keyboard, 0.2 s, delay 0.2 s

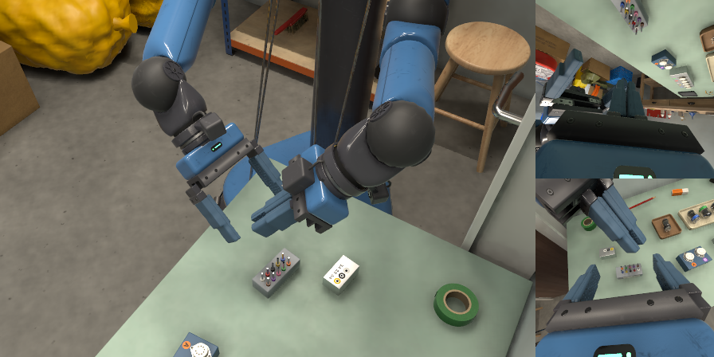R -28 603 448, 58 62 -53, -67 0 -74, 94. L -14 579 412, -70 71 -4, 5 0 -100, 6. Camera 744, -1 76 65, 100 2 0

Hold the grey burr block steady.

R> f17 s1 L> f18 z2
